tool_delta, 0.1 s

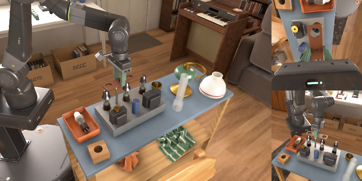R -45 551 733, 1 100 0, -59 0 81, 42. Camera 747, 3 64 77, 100 -5 0

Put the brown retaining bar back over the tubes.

R510506508500500500494
